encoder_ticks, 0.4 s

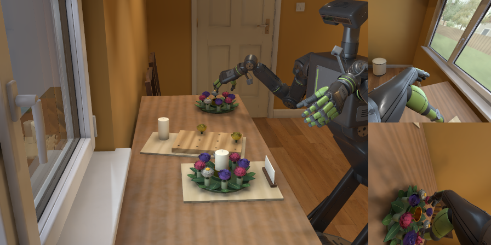R joints -22 38 61 123 31 -86 -29, 251 -639 966, -11 -59 -80, 98 -19 0, 66, tips 15 6 124, 24 87 125, 6 87 125, -10 40 66, -21 39 59. L joints 41 65 -3 142 42 -102 118, 440 330 1189, 78 -34 -53, -43 -90 -6, 96, tips 15 12 123, 21 -106 124, 4 -106 125, -13 -107 122, -28 -104 102. Torso joints 411. Base. Camera 1128 1278 1585, -30 -88 -36, -95 32 -1
1797,2482,2742,3451,2399,1066,1723,66,15,6,124,24,87,125,6,87,125,-10,40,66,-21,39,59,2514,2790,2019,3660,2528,887,3393,96,15,12,123,21,-106,124,4,-106,125,-13,-107,122,-28,-104,102,411,0,0,2048

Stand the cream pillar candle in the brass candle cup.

1928,2573,2495,3458,2315,1017,1863,67,15,5,124,24,88,125,6,88,125,-10,40,66,-21,39,59,2519,2790,2018,3659,2530,886,3392,96,15,12,123,21,-106,124,4,-106,125,-13,-107,122,-28,-104,102,410,0,0,2048
